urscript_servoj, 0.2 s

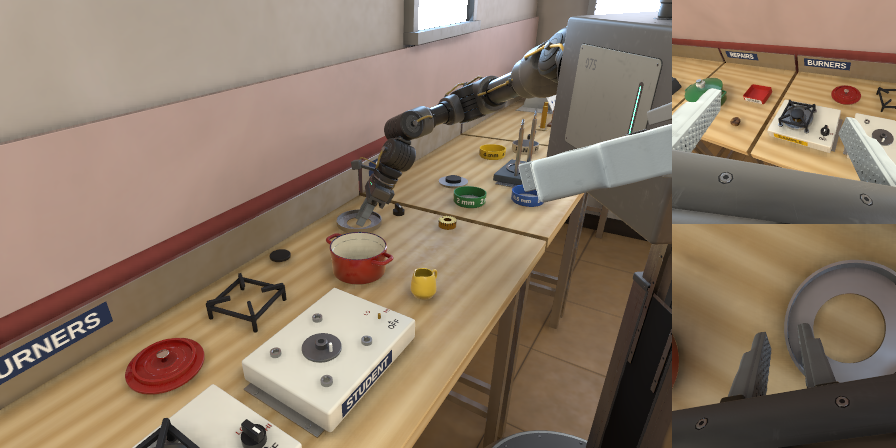R joints 28 65 -44 108 -52 -37 -76, 504 -439 896, 49 1 -87, 1 -100 0, 27. L joints 63 118 -40 142 -30 -6 -79, 413 446 1357, 93 -20 -31, -30 -89 -34, 110. Torso joints 835. Camera 536 711 1464, 3 -89 -45, -100 -1 -6
servoj([0.4883, 1.1267, -0.7672, 1.8844, -0.9135, -0.6470, -1.3244]) # right
rq_move(193) # right
servoj([1.1067, 2.0512, -0.6980, 2.4848, -0.5276, -0.0965, -1.3868]) # left
rq_move(0) # left
set_torso([0.835])

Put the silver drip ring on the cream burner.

servoj([0.4565, 1.1051, -0.7787, 1.8417, -0.8409, -0.6505, -1.3910]) # right
servoj([1.1076, 2.0519, -0.6989, 2.4850, -0.5271, -0.0963, -1.3871]) # left
